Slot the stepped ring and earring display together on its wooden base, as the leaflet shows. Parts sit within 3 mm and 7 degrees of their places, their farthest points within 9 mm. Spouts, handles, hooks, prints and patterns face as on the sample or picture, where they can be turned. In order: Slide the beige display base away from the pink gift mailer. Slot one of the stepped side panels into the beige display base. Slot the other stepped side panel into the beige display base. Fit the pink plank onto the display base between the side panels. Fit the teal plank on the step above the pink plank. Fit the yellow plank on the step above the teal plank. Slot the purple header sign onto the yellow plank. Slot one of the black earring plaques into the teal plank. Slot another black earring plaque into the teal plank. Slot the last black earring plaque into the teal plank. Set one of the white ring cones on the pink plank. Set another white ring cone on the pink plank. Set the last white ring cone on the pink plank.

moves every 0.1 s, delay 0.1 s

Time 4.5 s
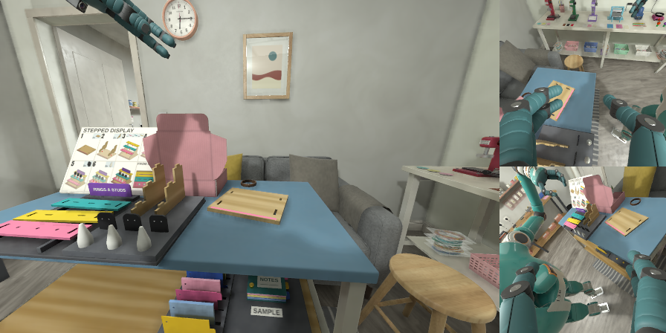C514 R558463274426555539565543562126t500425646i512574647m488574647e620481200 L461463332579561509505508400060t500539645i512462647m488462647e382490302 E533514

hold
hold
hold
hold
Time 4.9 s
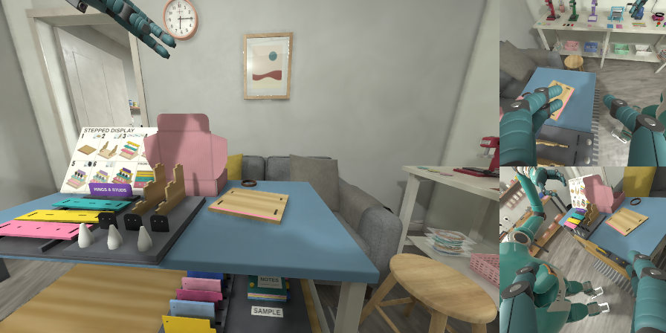C514 R558463274426555539565543562126t500425646i512574647m488574647e620481200 L461463332579561509505508400060t500539645i512462647m488462647e382490301 E533514

L500500500 E509507
E529521
E548535
R500500500 E553539
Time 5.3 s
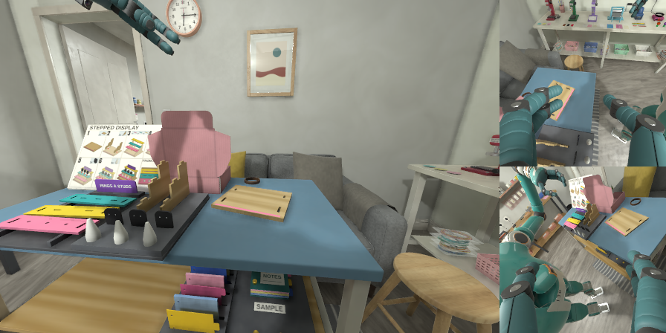C515 R559462272428555542568543560126t500425646i512574647m488574647e619481196 L465463333579561506501508400060t500539645i512462647m488462647e385490306 E535516

E538528
hold
hold
hold
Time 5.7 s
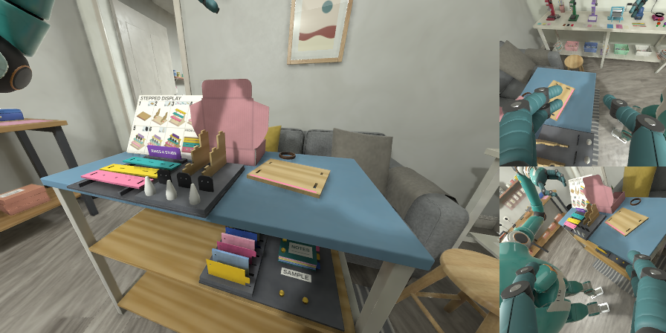C523 R566459261436555554577543547126t500425646i512574647m488574647e611478175 L484460338579561491483508402060t500539645i512462647m488462647e401487326 E545523

hold
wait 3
L501500501
L503501502498499500500
L505503504497499500500
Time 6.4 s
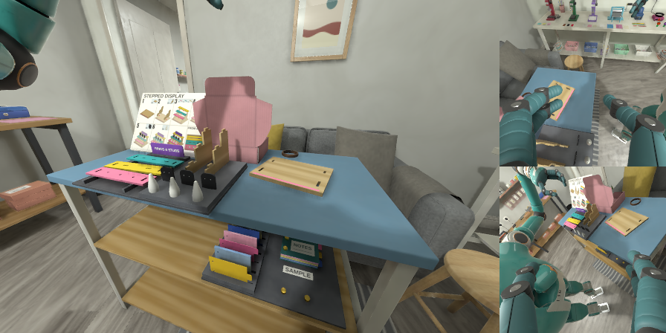C523 R566459260437555555578543546126t500425646i512574647m488574647e610478174 L485460338579561491483508402060t500539645i512462647m488462647e401487326 E546523

L508504507496498499500e506503503
L511505509494497499500e508504504
L514507511493497499500e508504504
L517509513492496499500e509503504
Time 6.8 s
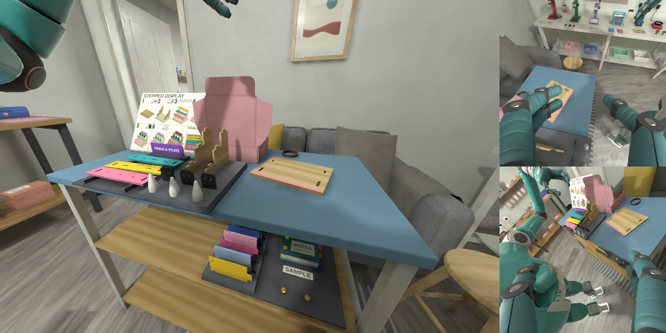C523 R566459260437555555578543546126t500425646i512574647m488574647e610478174 L489462342580559489486500401060t500539645i512462647m488462647e403487327 E546523

L520511514491495500500e511504505
L522513515490495500500e513504506
L525517517489495500500e514505506
L528519518488494501500e515505507
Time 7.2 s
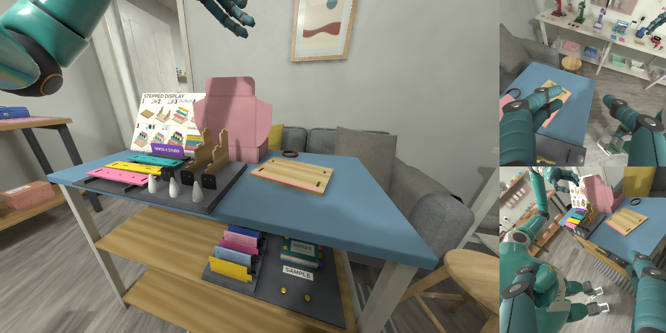C523 R566459260437555555578543546126t500425646i512574647m488574647e610478174 L497466347580558486492488401060t500539645i512462647m488462647e408489330 E546523

L530522518488493502500e517504507
L533526517488492503500
L535527517488492503500
L536533516488492504500
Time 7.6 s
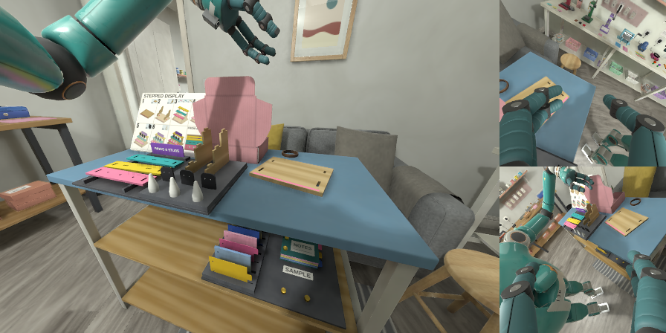C523 R566459260437555555578543546126t500425646i512574647m488574647e610478174 L510475354580557483501470405060t500539645i512462647m488462647e415491333 E546523

L537536515489491505500e521502507
L537538514490491507500e521499507
L536540513492491508500e523498506
L536542511493490508500e524499505
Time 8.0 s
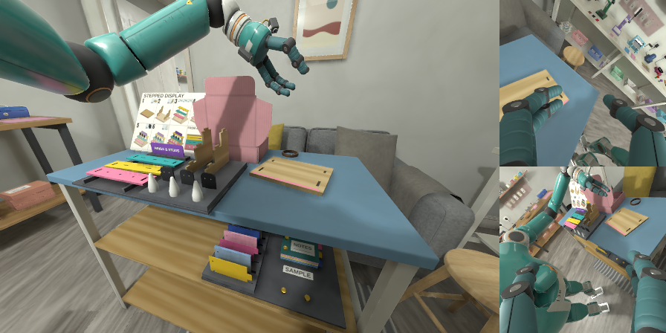C523 R566459260437555555578543546126t500425646i512574647m488574647e611478174 L528493362577562482518453414060t500539645i512462647m488462647e426492336 E546523

L534544510494490509500e524498505
L531547510496490510500e525497505
L528545511498490510500e525495504
L525543511500490510500e525494504
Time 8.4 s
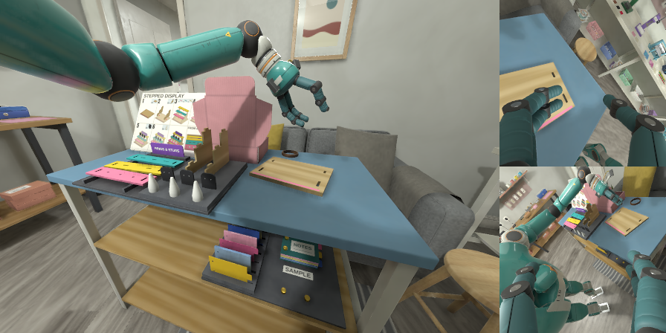C523 R566459260437555555578543546126t500425646i512574647m488574647e610478174 L542513366570571487537450421060t500539645i512462647m488462647e437491338 E546523

L521544511501491510500e524494503
L517541513503491510500e524492502
L513536515505491510500e523490501
L510534516507492510500e522490501
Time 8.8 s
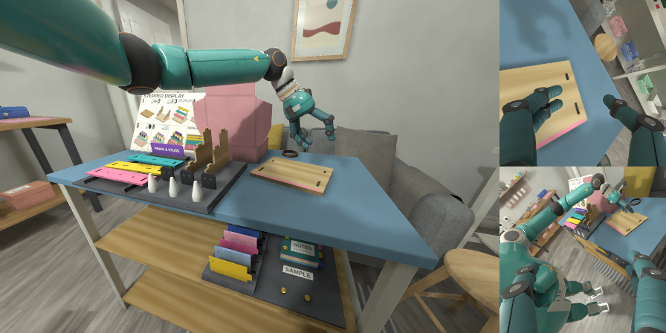C523 R566459260437555555578543546126t500425646i512574647m488574647e610478174 L551531372559581498554459426060t500539645i512462647m488462647e448488340 E546523

L507530518508492509500e521491501
L504523521510493508500e520489500
L502518523511494507500e519488499
L500514524511494506500e518489499
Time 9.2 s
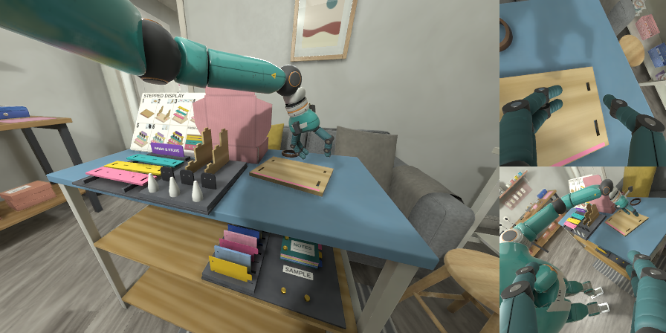C523 R566459260437555555578543546126t500425646i512574647m488574647e610478174 L553543381548587515566476429060t500539645i512462647m488462647e457484340 E546523

L498510524511494506500e517490499
L498505524511495505500e515489499
L498501524511496505500e514489498
L497499524510497504500e513490498
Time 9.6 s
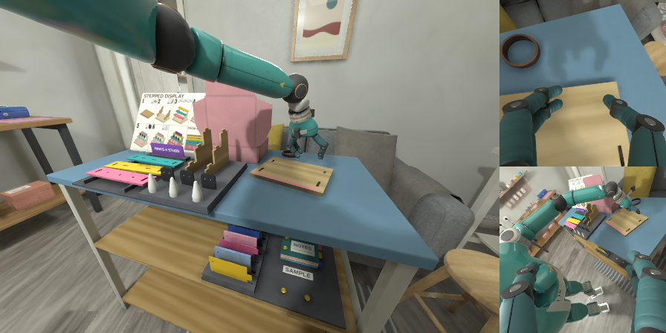C523 R566459260437555555578543546126t500425646i512574647m488574647e610478174 L553547392539587532573492432060t500539645i512462647m488462647e465479339 E546523

L498495522509498503500e511491498
L497494520509498503500e509492498
L497494517508498502500e507493498
L498493515507498501500e506493499
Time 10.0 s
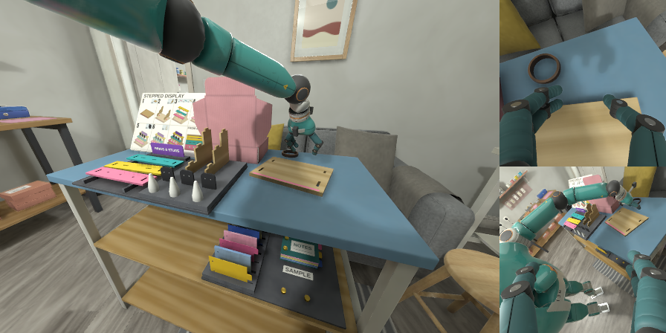C523 R566459260437555555578543546126t500425646i512574647m488574647e610478174 L551545401533583545575505434060t500539645i512462647m488462647e470475338 E546523

L499494511505499501500e505495499
L499496508504500501500e504497499
L500496506503500501500e502497499
hold
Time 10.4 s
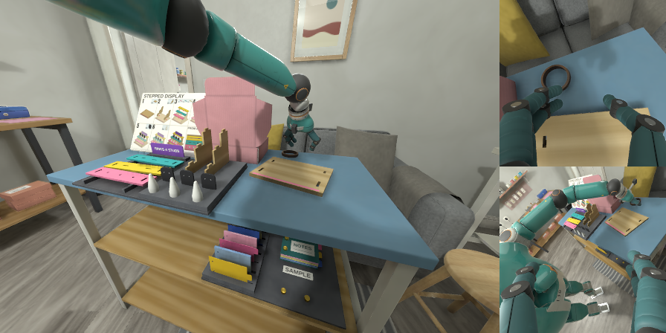C523 R566459260437555555578543546126t500425646i512574647m488574647e610478174 L551542406532580551576510436060t500539645i512462647m488462647e472473338 E546523

hold
hold
hold
hold
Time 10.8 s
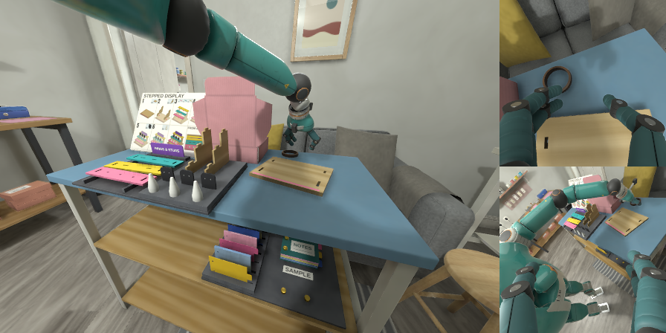C523 R566459260437555555578543546126t500425646i512574647m488574647e610478174 L551542406531580552576512436060t500539645i512462647m488462647e472473338 E546523

L500500500
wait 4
L500505500
L500511500
L500517499500499500500
L499520500
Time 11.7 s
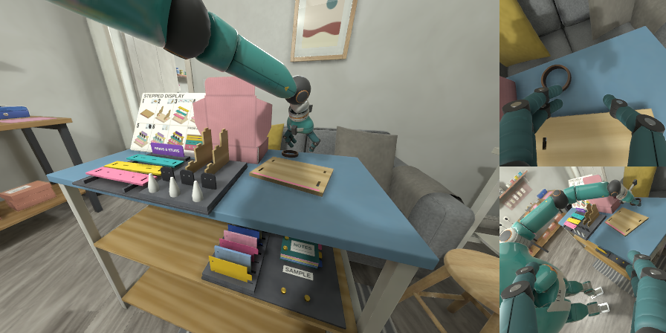C523 R566459260437555555578543546126t500425646i512574647m488574647e610478174 L551544406531580551576512436060t500539645i512462647m488462647e473474338 E546523

L500522499
L500521500500500499500
L500518499
L499513499
